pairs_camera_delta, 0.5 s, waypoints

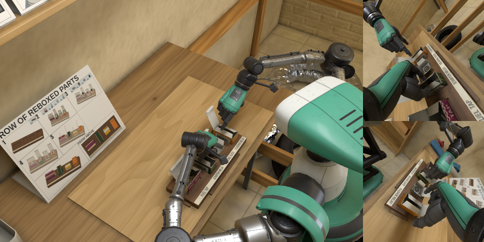R 178 -6 1413, -15 60 78, -56 61 -57, 56, tips 15 -1 124, 15 95 126, 6 44 74, -10 40 66, -22 39 59. L 81 123 1337, -14 61 78, -57 60 -57, 13, tips 15 -26 124, 15 -65 126, 6 -44 74, -10 -40 66, -21 -39 59. Base. Camera 2009, 0 -68 -73

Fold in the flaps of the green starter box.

R: grip=-1 thumb thumb_x=+0 thumb_y=+0 thumb_z=+0 index index_x=+0 index_y=-1 index_z=+0 middle middle_x=+0 middle_y=+0 middle_z=+0 little little_x=+0 little_y=+0 little_z=+0 | L: position x=+0 y=+0 z=+0 grip=-10 thumb thumb_x=+0 thumb_y=-6 thumb_z=+0 index index_x=+0 index_y=+6 index_z=+0 middle middle_x=+0 middle_y=+0 middle_z=+1 ring ring_x=+0 ring_y=+0 ring_z=-1 little little_x=+0 little_y=+0 little_z=+0 | base forward=+0 left=+0 turn_left=+0.0
